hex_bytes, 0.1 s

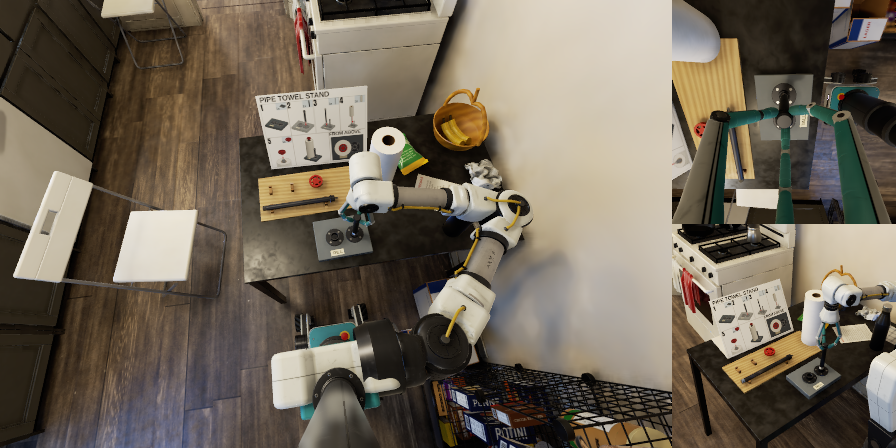R 69 890 376, 0 100 0, -35 0 -94, 22, tips 0 -16 198, 16 6 199, -15 12 200. Camera 1076, 0 93 37, 100 0 0

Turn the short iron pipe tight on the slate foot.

801803807801807AD9E1580080C7F97E58047EF8187EF7E4
